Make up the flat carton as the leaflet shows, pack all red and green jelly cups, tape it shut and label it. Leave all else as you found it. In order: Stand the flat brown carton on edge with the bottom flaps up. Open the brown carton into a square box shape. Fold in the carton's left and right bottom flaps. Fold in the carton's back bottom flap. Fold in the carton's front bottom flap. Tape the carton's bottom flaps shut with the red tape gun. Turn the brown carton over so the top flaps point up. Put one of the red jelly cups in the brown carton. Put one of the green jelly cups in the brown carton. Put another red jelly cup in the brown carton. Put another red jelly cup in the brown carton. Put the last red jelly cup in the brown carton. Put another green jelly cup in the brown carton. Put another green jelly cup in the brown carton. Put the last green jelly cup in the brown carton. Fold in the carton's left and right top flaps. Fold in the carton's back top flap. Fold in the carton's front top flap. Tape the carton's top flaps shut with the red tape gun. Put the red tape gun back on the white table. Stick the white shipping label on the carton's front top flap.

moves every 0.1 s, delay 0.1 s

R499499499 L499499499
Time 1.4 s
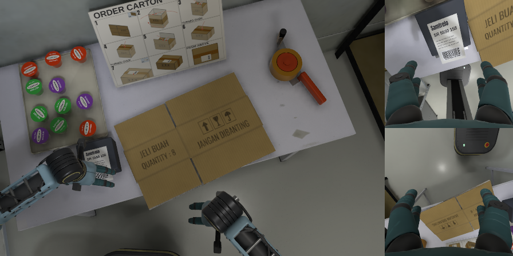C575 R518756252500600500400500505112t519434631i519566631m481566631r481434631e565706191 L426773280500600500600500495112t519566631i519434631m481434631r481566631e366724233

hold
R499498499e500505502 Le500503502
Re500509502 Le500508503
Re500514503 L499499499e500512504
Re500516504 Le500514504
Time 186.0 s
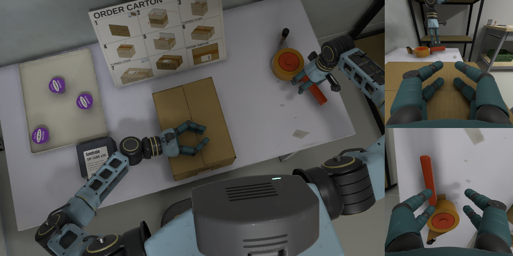C575 R603789365495600497414495449057t519463631i519536631m481537631r481464631e629707300 L510775312595518525525500403020t518518631i519482631m481483631r481517631e422733239

R508517506502499496500 Lm500501500r500498499
R502511502
R500505500
hold
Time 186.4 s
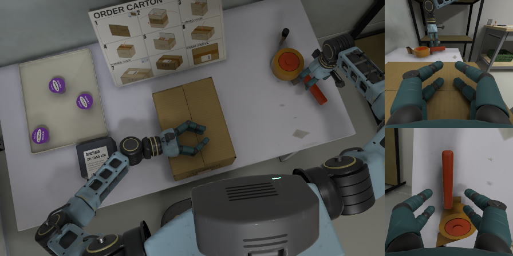C575 R607794368500600499415499448057t519463631i519536631m481537631r481464631e627710301 L510775312595518525525500403020t518518631i519482631m481483631r481517631e422733239

R499500499 Lm500501500
Lm500500501
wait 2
Lr500499499
hold
R499499499 Lm500500499
Lm500499499
hold
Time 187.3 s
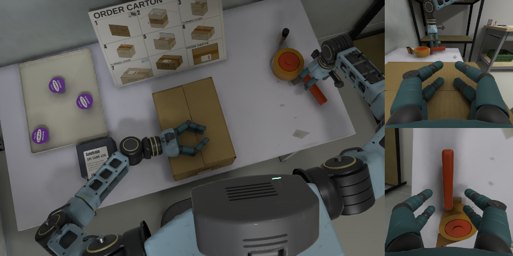C575 R606795368500600500415500448057t519463631i519536631m481537631r481464631e627710301 L510775312595518525525500403020t518518631i519482631m481482630r481518630e422733239

Lr500499500
hold
Lm500499501
R500506499t500512500i500488500m500488500r500512500
R502518497 Lr500499501
R502527497t500512500i500488500m500488500r500512500
R501528497501500500500t500512500i500487500m500487500r500513500
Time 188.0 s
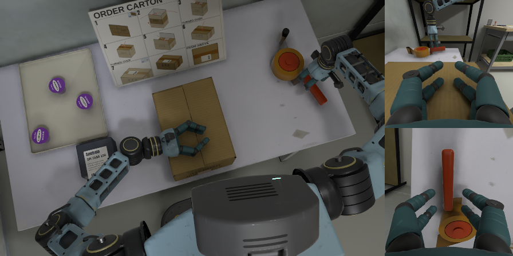C575 R607799368500600499415500448037t519474631i519527631m481527632r481473631e625712301 L510775312595518525525500403020t518518631i519482631m481482631r481518631e422733239

R501522499t500512500i500487500m500487500r500513500
R500513499t500512500i500487500m500487500r500513500
R499506499t500504499i500494498m500493498r500506498
Rt500513494i500478490m500479490r500521490 Lm500499500
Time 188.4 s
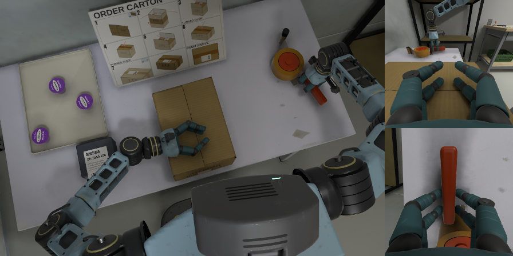C575 R607805368500600500415500448018t519483632i519518632m481517632r481483632e623715302 L510775312595518525525500403020t518518631i519482631m481482631r481518632e423733239

Rt500523487i500464477m500464477r500536477 Lr500500499
R500502499t500529483i500459470m500459470r500542470
Rt500528484i500460471m500460471
hold
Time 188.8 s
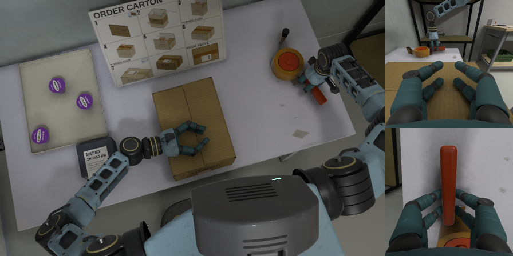C575 R607805368500600500415500448015t518484630i519515631m481515631r481484631e623715302 L510775312595517525525500403020t518518631i519482631m481482631r481518631e423733239

Rt499527485 Lm500499501r500501500
hold
R500499499499500501500
R500495499
R501488499497500505500
R501479500493500511500 Lm500498500
R502470500488500519500
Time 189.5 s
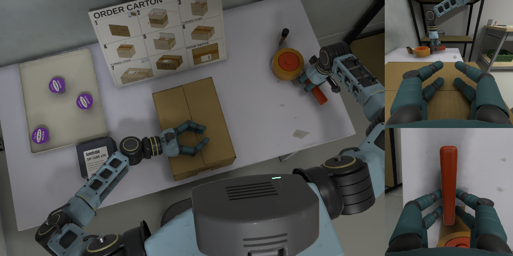C575 R607803368495600497415494448015t518485630i519516631m481515631r481484631e623714302 L510775312595518525526500403020t518518631i519482631m481483631r481519631e422733239

R502463501484500527500
R495457495482501533500
R483452485482504536500 Lr500500501
R472450475483506537500 Lm500497501
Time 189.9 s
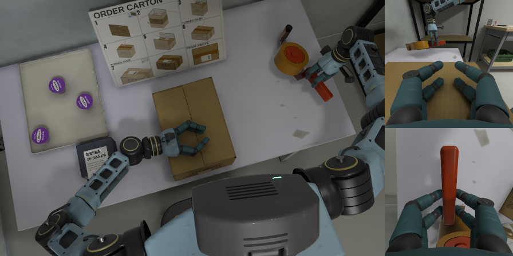C575 R606789366462590477422456455015t518485630i519516631m481515631r481484631e620713307 L510775312595518525525500403020t518518631i519482631m481483631r481518631e422733239

R467450469483508537500
R466452466482508537500
R464454464481509537500
R461456462480510537500e515508474
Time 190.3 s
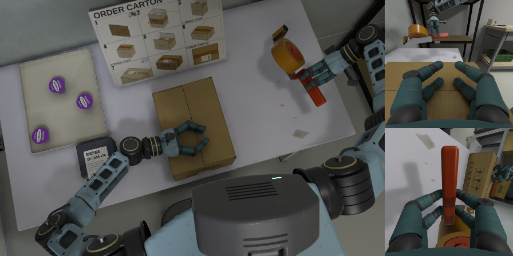C575 R593773355427560467445420475015t518485630i519516631m481515631r481484631e623714302 L510775312595518525525500403020t518518631i519482631m481482631r481518631e422733239

R458458459480512536500e519508466
R456460460478512533500e518506464
R452462464477512529500
R448463476475511522500e504514471
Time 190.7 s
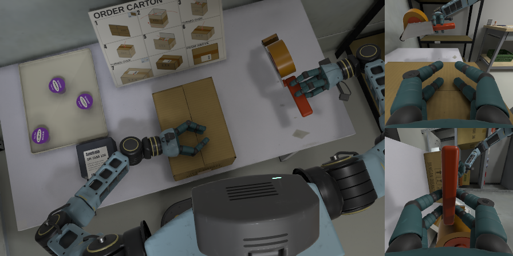C575 R578759343407520469478403504015t518485630i519516631m481515631r481484631e630716290 L510775312595518525525500403020t518518631i519482631m481482631r481518631e422733239

R443463490474508514500e494522479
R440462505472506506500e484527491
R436462518471503500500 Lr500501499
R435461525470502495500
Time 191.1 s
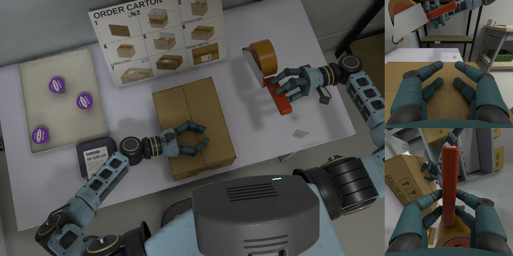C575 R558747343403501474489408537015t518485630i519516631m481515631r481484631e626723286 L510775312595518525525500403020t518518631i519482631m481482631r481518631e422733239

R434461529470501493500
R434461529470500492500
R433462529471500493500
R433462528471501493500t500526486
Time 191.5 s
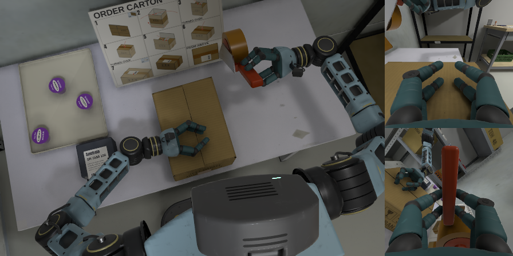C575 R536734353404500473481428567015t518485630i519516631m481515631r481484631e618724297 L510775312595518525526500403020t518518631i519482631m481482631r481518630e422733239

R433462528471501492500 Lr500500501
R433463527470501492500
R432467525470501492500e456489539
R430476520471501492500e453489534
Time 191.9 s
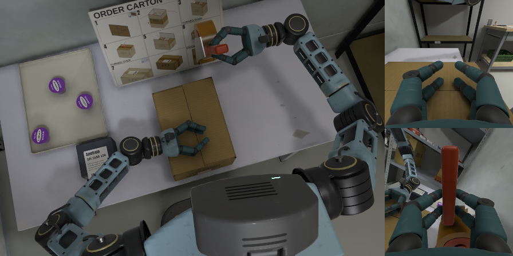C575 R513723363404500474476459588015t519485630i519516631m481515631r481484631e604723311 L510775312595518525526500403020t518518631i519482631m481482631r481518631e422733239

R428486513473501492500e450490528
R439494506478501494500e457494519
R461498502
hold
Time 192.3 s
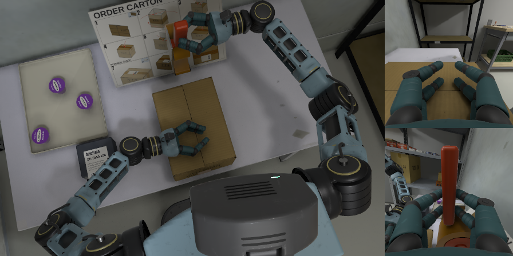C575 R492720367404500474474486596015t519485630i519516631m481515631r481484631e589720318 L510775312595517525525500403020t518518631i519482631m481482631r481518631e423733239

hold
R501498498500500500500
hold
hold
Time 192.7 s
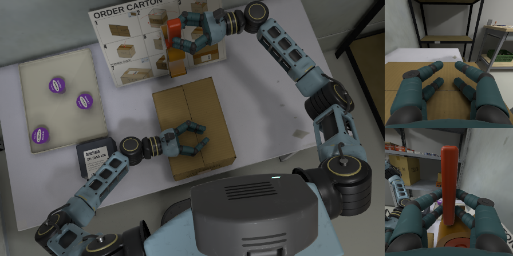C575 R491720367403500474474488596015t519485630i519516631m481515631r481484631e589720319 L510775312595517525525500403020t518518631i519482631m481482631r481518631e422733239

hold
R502517499501501500500 L500502499
R503536499 L500503499
R503553499500501500500 L500504499
R502554498499500500500 L499505500r500501500
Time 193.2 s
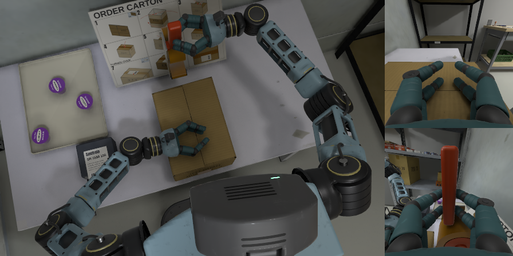C575 R492729367403500475475487596015t519485630i519516631m481515631r481484631e587723317 L510776312595517525525500403020t518518631i519482631m481482631r481518631e423733239

R502545494
R503531489
R504516486498500499500
R504506486494500498500e513504494
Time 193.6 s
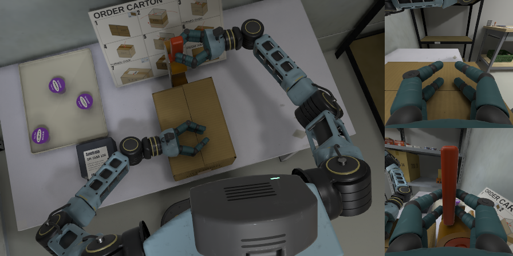C575 R492742365403499475475489596015t519485630i519516631m481515631r481484631e585727314 L510776312595517525525500403020t518518631i519482631m481482631r481518631e423733239

R504500489492500498500 Lm500497501
R503500491491500497500
R502499494t501526486i499460471m499457470r499537473
R501497496i499460471m499456470r499536474
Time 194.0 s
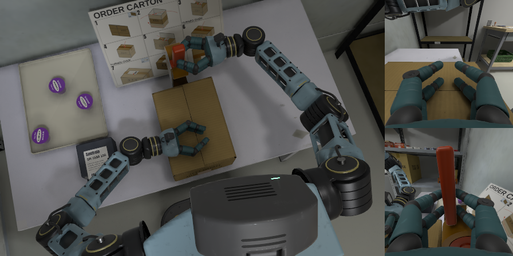C575 R493743361403500475475496597015t518484630i519516630m481519631r481488630e589727313 L510776312595517525525500403020t518518631i519482631m481482631r481519631e423733239

R501488498i499460471m499456469r499535475
R501478498 Lm500496501
R501470498 Lr500499500
R501467497498500500500
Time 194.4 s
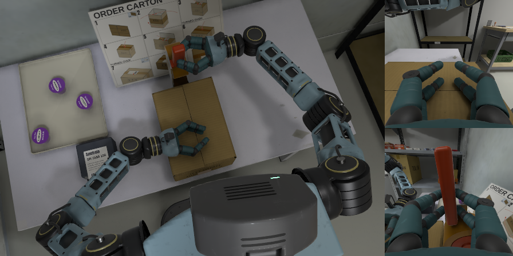C575 R493738361403500475475496597015t518484630i519515630m481519631r481488630e591727313 L510776312595517525525500403020t518518631i519482631m481483631r481519631e423733239

R503469492500500501500
R505474484503499501500
R507481475508499502500
R509488468512499503500i499460471m499456469r499534475e525503486
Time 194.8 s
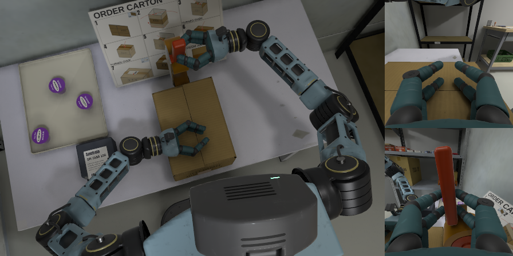C575 R494729358403500475475492596015t518484630i519515630m481519631r481488630e596726312 L510776312595517525525500403020t518518631i519482631m481482631r481519631e423733239

R510495463516500504500i499460471m499456469r499535475e527505481 Lm500495501
R511500459517500505500e527506478
R511503457515499504500e527506476
R512505456511499504500i499460471m499456469r499536475e526505475 L499503499
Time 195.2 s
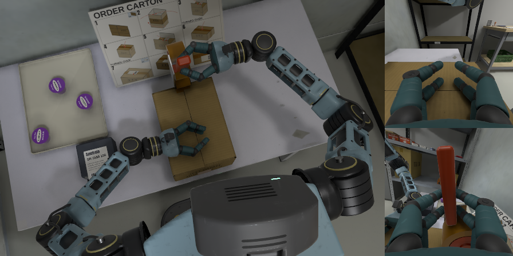C575 R498728344403500475477469592015t518485630i519516631m481518631r481487630e606728304 L510776312595517525525500403020t518518631i519482631m481482631r481518631e423733239

R512506456507499502500t501525487i499459471m499457469r499537475 L499497499
R512506458505499502500i499459471m499457470r499537474 L498490499e491492501
R509505465i499460470m499457469r499537474 L488486498499500503500m500497501
R506503473501499500500i499460471m499457470r499537474 L477485497499500505500m500500501
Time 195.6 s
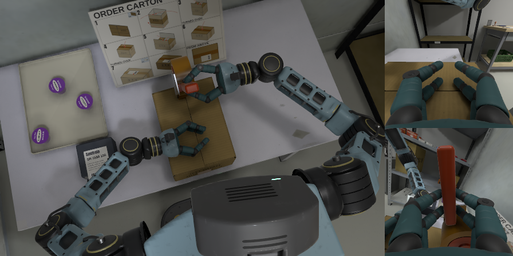C575 R501729331403499475477461589015t519484630i519516630m481518631r481486630e615728296 L510774312595518525526500403020t518518631i519482631m481479632r481517631e421731239

R504502479i499460471m499457470r499537474 L468488495498500507500m500503499
R504502482500500499500i499460471m499457470r499537474 L464489496498500508500
R505502481i499460471m499457470r499537474 L457487499498500509500m500503499
R506502479i499460471m499457470r499537475 L451486505497500512500
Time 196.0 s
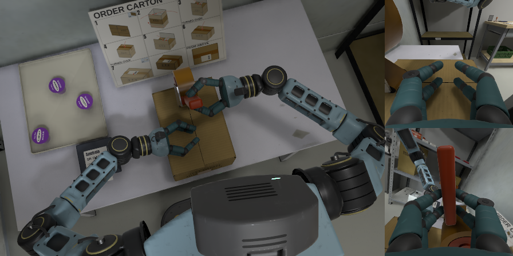C575 R503729324403500475477459588015t519484630i519516630m481517631r481486630e618728292 L499770311593526525526500403020t518518631i519482631m481481631r481517631e412723236

R506502480i499460471m499457470r499537475 L454489523497500513500
R505502483i499460470m499457469r499537474 L464493540496501513500e494482530
R503502490i499460471m499457469r499537474 L476496547497501511500
R502502496i499460471m499457470r499537475 L484498544497500509500
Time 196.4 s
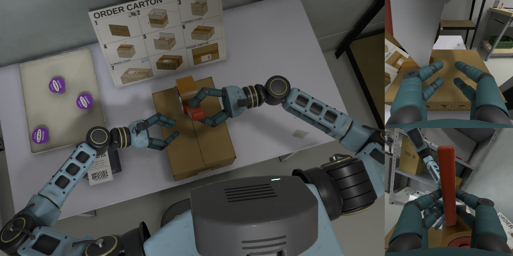C575 R505729317403500475478458588015t519484630i519515630m481517631r481486630e622727288 L483767322588542523525500403020t518518631i519482631m481482631r481517631e409716243

Ri499460471m499457470r499537475 L488499537498499508500
Ri499460471m499457470r499537475 L490499532499499507500
Ri499460471m499457470r499537475 L493499521
Ri499460471m499457470r499537475 L496499511500500503500
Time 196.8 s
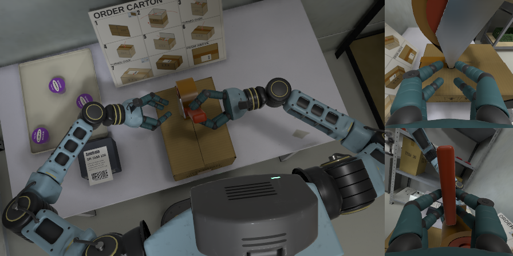C575 R505729317403500475477458588015t519484630i519515630m481518631r481486630e622727288 L479767333584549522525500403020t518518631i519482631m481482631r481517631e411715252

Ri499460471m499457470r499537475
Ri499460471m499457470r499537475
Ri499460471m499457470r499537475
Ri499460471m499457470r499537475 B499500500
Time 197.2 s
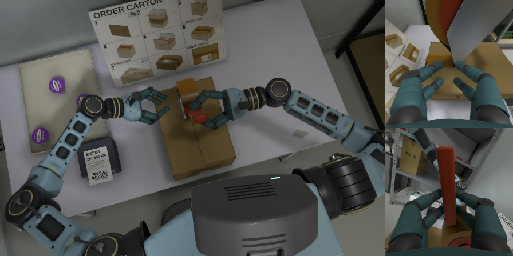C575 R505729317403500475477458588015t519484630i519515630m481518631r481486630e622727288 L479767334584550522525500403020t518518631i519482631m481482631r481517631e412715253

Ri499460471m499457470r499537475 B492501500
Ri499460471m499457470r499537475 B478501500
Ri499460471m499457470r499536475 B462502500
Ri499460471m499457469r499536475 B449503500
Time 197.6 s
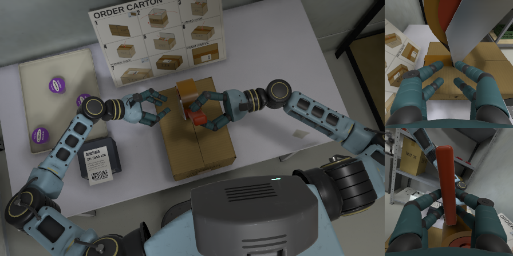C575 R506730313403500475477458588015t519484630i519515630m481518631r481487630e624726280 L480768330584550522525500403020t518518631i519482631m481482631r481517631e413715245

Ri499460471m499457469r499536475 B442504500
Ri499460471m499457469r499536475 L500499497 B440504500
Ri499460471m499457469r499537475 B445503500
Ri499460471m499457469r499537475 B455503500
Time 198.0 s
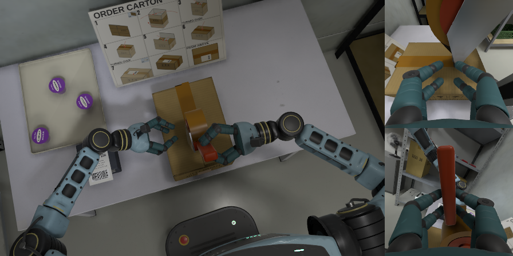C575 R513729287403500475477458588015t519484630i519515630m481517631r481486630e630727257 L487766305584550522525501403020t518518631i519482631m481482631r481517631e420715222

Ri499460471m499457469r499537475 B469502500
Ri499460471m499457469r499537475 B485501500
Ri499460471m499457469r499537475
Ri499460471m499457469r499537475
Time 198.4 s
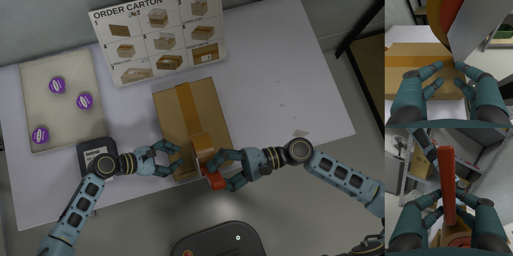C575 R516729276403500475477458588015t519484630i519515630m481517631r481486630e632727249 L490766294584550522525501403020t518518631i519482631m481482631r481517631e422715214

Ri499460470m499457469r499537474
Ri499460471m499457470r499537475
Ri499460471m499457470r499537475
Ri499460471m499457470r499537475
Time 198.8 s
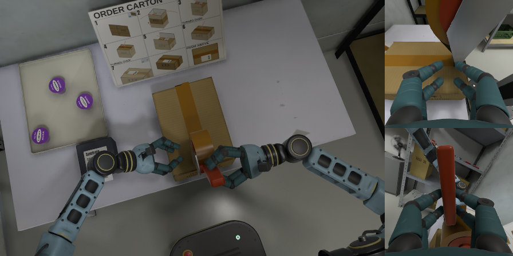C575 R515729278403500475477458588015t519484630i519515630m481517631r481486630e632727249 L489767296584550522525500403020t518518631i519482631m481482631r481517631e422715214

Ri499460471m499457469r499537475
Ri499460471m499457469r499537475
Ri499460471m499457469r499537475
Ri499460470m499457469r499537475
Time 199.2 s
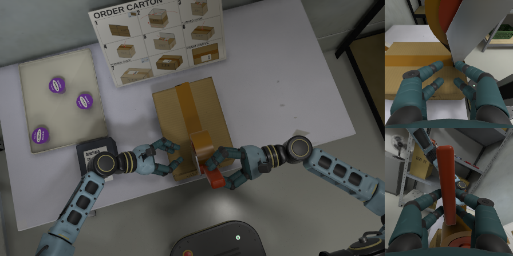C575 R515729278403500475477458588015t519484630i519515630m481517631r481486630e632727249 L489767295584550522525500403020t518518631i519482631m481482631r481517631e422715214

Ri499460470m499457469r499537475
Ri499460471m499457469r499537475
R501500499501500500500i499460471m499457469r499537475 L503501508
R503502499i499460471m499457469r499537475 L511504528
R505503497501500500500i499460471m499457469r499537475 L518508546
R507504492502500500500i499460470m499457468r499537474 L523512552
R507506487504500501500i499460470m499457468r499537474 L522514544
